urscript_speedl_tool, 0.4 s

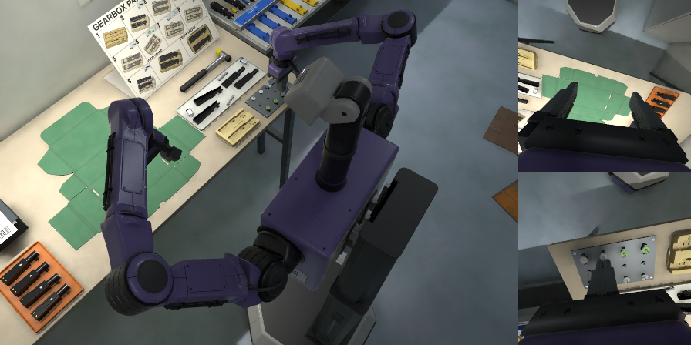R 72 1209 1047, 0 100 0, -66 0 -75, 1. L -261 950 560, 0 100 0, -57 0 -82, 94. Base. Camera 1260, 0 86 50, 100 0 0

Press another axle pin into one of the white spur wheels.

speedl(in_tool([0.000, 0.000, 0.010, 0.00, 0.01, 0.02]), a=5) # right
rq_move(255) # right
speedl(in_tool([0.000, 0.000, 0.000, 0.00, 0.00, 0.00]), a=5) # left
rq_move(0) # left
set_base([0.000, 0.000, 0.000])
